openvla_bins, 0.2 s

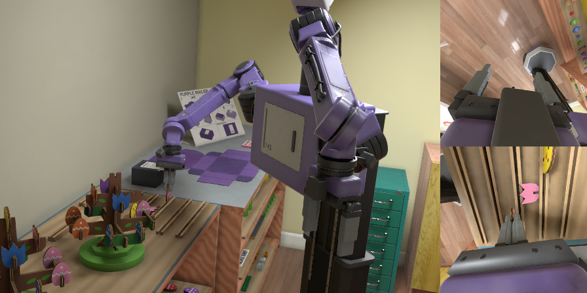R -185 148 1945, -9 99 11, -98 -11 17, 5. L 193 162 979, -6 96 27, -44 -27 86, 94. Base. Camera 1560, 6 -96 -27

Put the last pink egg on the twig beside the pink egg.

126 108 98 129 137 131 1 128 128 128 128 128 128 255 128 128 128
